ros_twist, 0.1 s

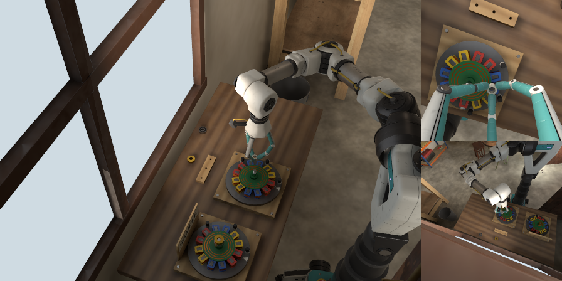R 422 -242 99, 0 -1 -100, -37 -93 0, 14, tips 0 -12 199, 12 8 199, -12 7 199. Base. Camera 386 757 1386, 12 -63 -77, -98 -18 0

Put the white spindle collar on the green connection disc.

twist: {linear: {x: -0.015, y: 0.081, z: 0.001}, angular: {x: 0.00, y: 0.00, z: 0.00}}
gripper: {position: 0.000}
thumb: {thumb_x: 0.000, thumb_y: 0.000, thumb_z: 0.000}
index: {index_x: 0.000, index_y: 0.000, index_z: 0.000}
middle: {middle_x: 0.000, middle_y: 0.000, middle_z: 0.000}
cmd_vel: {linear: {x: 0.000, y: 0.000}, angular: {z: 0.00}}
